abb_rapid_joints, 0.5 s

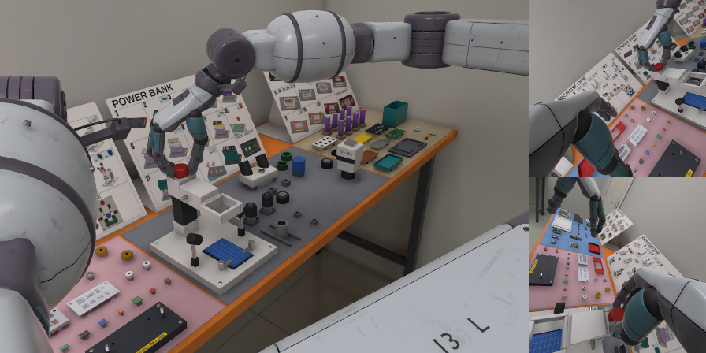R joints 114 21 -86 83 79 -54 9, 829 129 185, 1 1 -100, 58 81 1, 25, tips 21 36 153, 30 83 154, 5 80 154. L joints 98 75 -65 107 79 -60 12, 726 419 224, 0 0 -100, -94 34 0, 119, tips 22 14 152, 30 -130 154, 6 -130 154. Torso joints 406. Base. Camera 129 645 608, 59 -66 -47, -75 -66 -2
T_ROB_R: MoveAbsJ [113.8,21.1,-86.1,83.0,78.8,-53.7,9.0], vmax, fine, tool0;
T_ROB_R: g_MoveTo 24.8;
T_ROB_R: Set_thumb [21.1,36.2,152.9];
T_ROB_R: Set_index [30.3,82.6,154.1];
T_ROB_R: Set_middle [5.4,80.2,154.2];
T_ROB_L: MoveAbsJ [98.3,75.4,-64.8,106.7,79.2,-59.7,11.9], vmax, fine, tool0;
T_ROB_L: g_MoveTo 119.0;
T_ROB_L: Set_thumb [21.6,13.5,151.9];
T_ROB_L: Set_index [29.9,-129.7,153.6];
T_ROB_L: Set_middle [5.8,-130.2,154.5];
Set_torso [406.0];
Set_base [0.0,0.0,0.0];

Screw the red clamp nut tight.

T_ROB_R: MoveAbsJ [111.8,17.1,-84.5,89.4,48.1,-75.6,66.5], vmax, fine, tool0;
T_ROB_R: g_MoveTo 9.8;
T_ROB_R: Set_thumb [23.1,49.7,149.4];
T_ROB_R: Set_index [29.7,74.1,152.3];
T_ROB_R: Set_middle [5.5,74.6,152.5];
T_ROB_L: MoveAbsJ [98.2,75.4,-64.8,106.6,79.1,-59.6,11.8], vmax, fine, tool0;
